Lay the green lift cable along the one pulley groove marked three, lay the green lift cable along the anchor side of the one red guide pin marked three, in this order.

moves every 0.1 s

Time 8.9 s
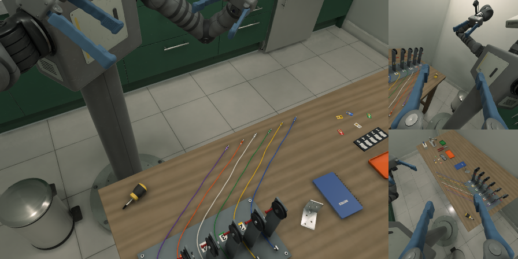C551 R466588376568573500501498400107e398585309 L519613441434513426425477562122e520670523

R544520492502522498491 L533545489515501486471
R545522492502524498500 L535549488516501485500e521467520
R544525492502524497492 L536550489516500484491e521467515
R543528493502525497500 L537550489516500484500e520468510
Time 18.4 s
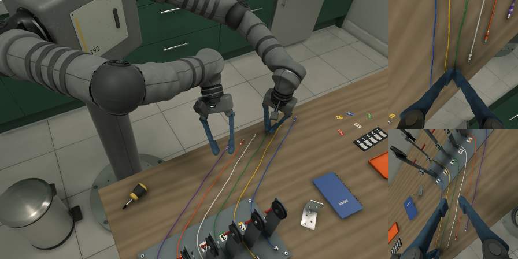C551 R529680373521580443409537517029e469592350 L576704416499600498417500556000e546636494

R520524499511514488500 L498442497489495506500
R515517499508510490500 L497436497487493508500
R508510499 L498450497489495506500
hold
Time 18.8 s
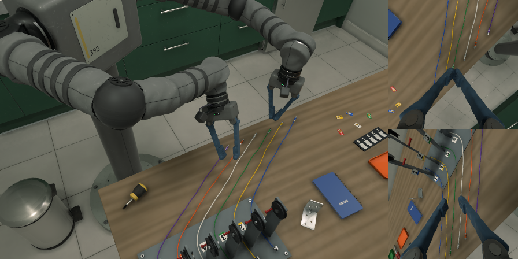C551 R533685373524582448415544530029e468600347 L576687415493599486414501551000e548630501

R501501500501500499500
hold
L500499500500500501500
hold
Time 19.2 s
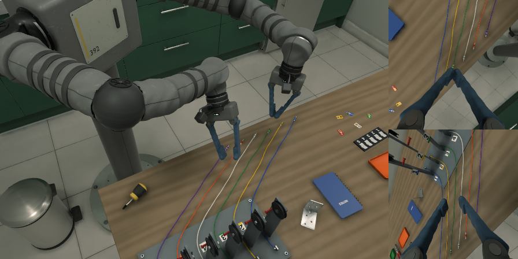C551 R533685373524582448415544530029e468601347 L576685415492598484414501550000e548630502

hold
L501520501505502497519
L501540502509505494500
L501553502512506493500
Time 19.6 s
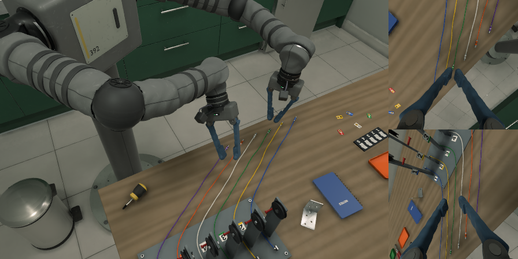C551 R533685373524582448415544530029e468601347 L576692415495599490415501553018e548630500

L502553502511506493500
L502545502509504495500
L501537502
L500526501503502498500
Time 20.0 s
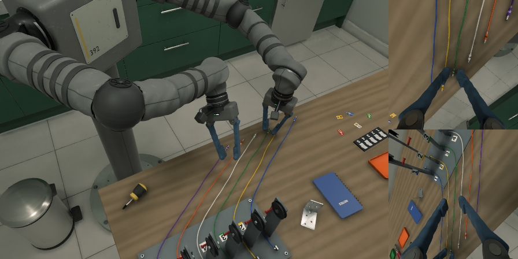C551 R533685373524582448415544530029e468601347 L576707416499600500418500557019e547635494

L500517500
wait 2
L500506500500500500491
L500506500500500500491
L500506500500500500491
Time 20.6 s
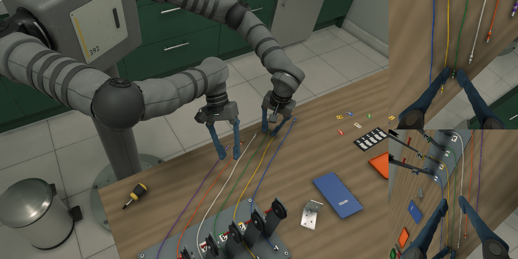C551 R533685373524582448415544530029e468601347 L576708416500600500418500557019e546636493

hold
L500505500500500500492
L500505500500500500495
L500505500500500500495
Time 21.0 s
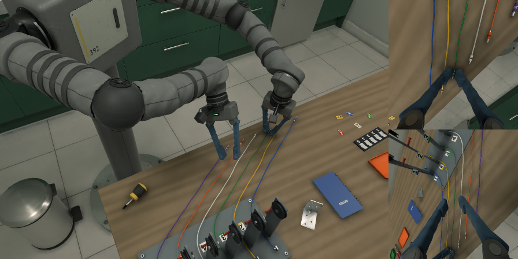C551 R533685373524582448415544530029e468601347 L576709416500600500418500557011e546636493

L500505500500500500495
hold
L499504500
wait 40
L501504504500498500500
L504504512500493500500
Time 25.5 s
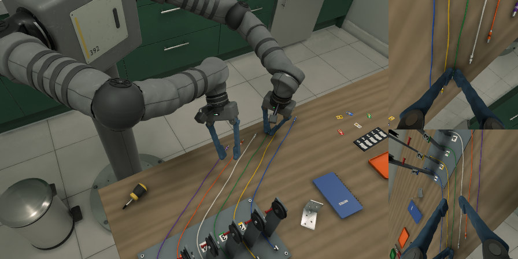C551 R533685373524582448415544530029e468601347 L576709416500600500418500557003e546636493

L504503518500488500500e498507516
L500503521500483500500
L494503519500480500500
L487503516501478500500e498503519
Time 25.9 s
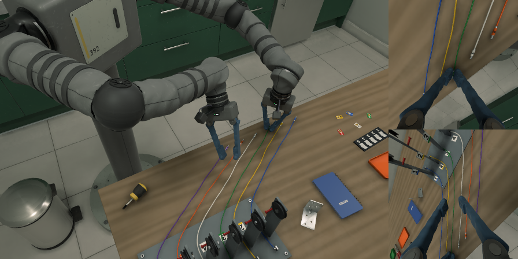C551 R533685373524582448415544530029e468601347 L577709421500600499410501543003e546638499

L482503514501476500500e499501518
L479503512500475501500
L476504510500475501500
L475503509500475501500
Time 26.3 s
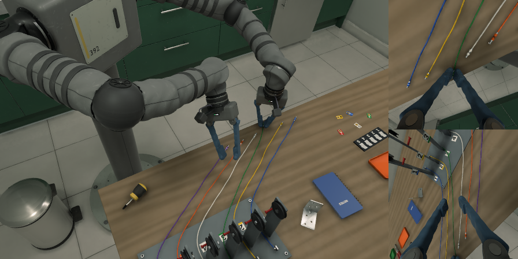C551 R533685373524582448415544530029e468601347 L571709425501600500402501518003e545638504

L477503507500479501509e497504512
L485503505500486500500
hold
hold
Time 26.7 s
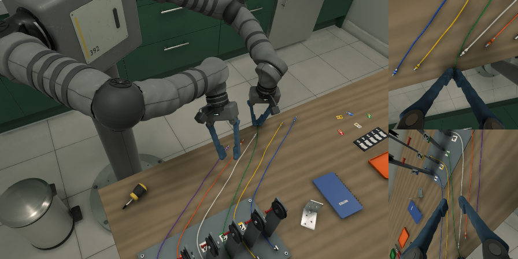C551 R533685373524582448415544530029e468601347 L566709427501600499400501500006e545639508

L497504501
L496505501501500501500
hold
hold
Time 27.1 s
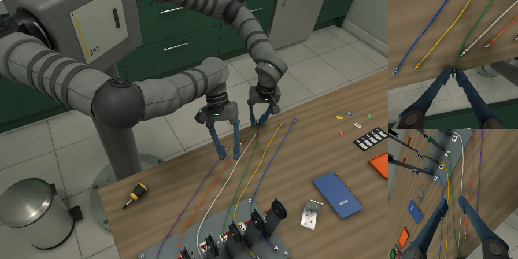C551 R533685373524582448415544530029e468601347 L566708427501600499400501499014e545639508

L498502503501503495500
L500501505501506489500e501494510
L500501508500508484500e502490515
L501503510500509482500e502487517
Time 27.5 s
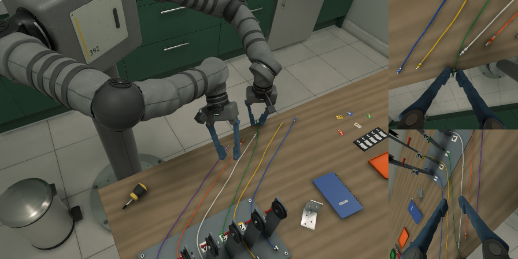C551 R533685372524582448415544530029e468601347 L566708427510599499401510504015e545637510

L502505510500509482500e502486517
L502507509500509483500e502488514
L502508508500507488485e501492510
L502508507501504493500
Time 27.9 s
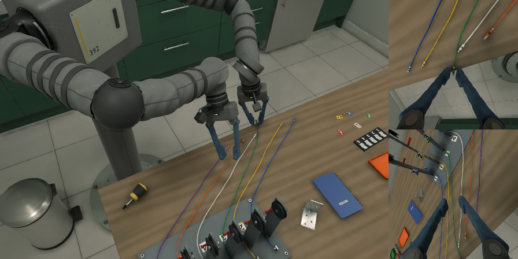C551 R533685373524582448415544530029e468601347 L566708429528596496405529513015e546633514

L502507504
hold
R500500500 L501501500
hold
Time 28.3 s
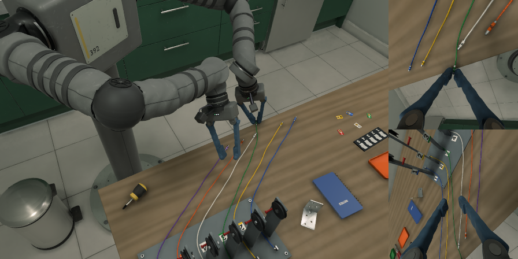C551 R533685373524582448415544530029e468601347 L567709430532595495406532514005e546633515

hold
hold
L502488498499501502500
L503474495498503504500
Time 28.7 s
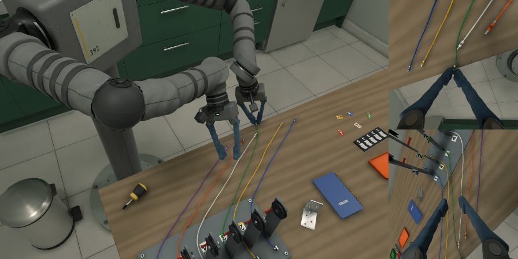C551 R533685373524582448415544530029e468601347 L567709430530595495406531514004e546633515

L506461491496506507500
L509454487494509510500
L512449483491512513500
L511455484491512513500
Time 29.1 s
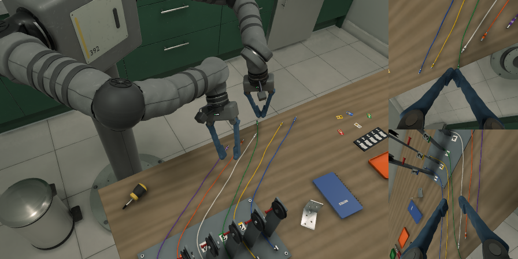C551 R533685373524582448415544530029e468601347 L569696426521597488405523521000e547627517

L507470489494508510500
hold
hold
hold
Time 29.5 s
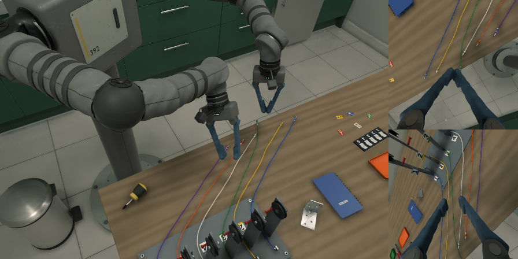C551 R533685373524582448415544530029e468601347 L571688424511598482405516527000e548624517

hold
R489500484 L498506502504496494515
R479500468 L495511504508493489500
R470500454 L493516504511490484500
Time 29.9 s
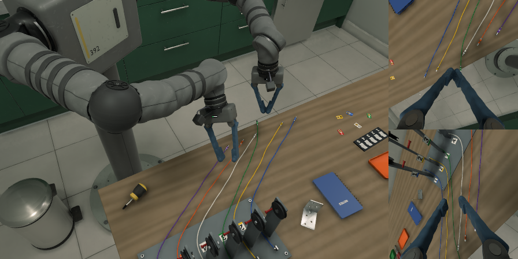C551 R531685369524582448415544530029e465600344 L570690424516598486405519524000e548624516

R467500450 L493516504512489482500e506495475
R466500449 L493517505512488482500e507490468
R467500451 L493516506513488481500e508485462
R475500465 L492516506513488481500e507483455
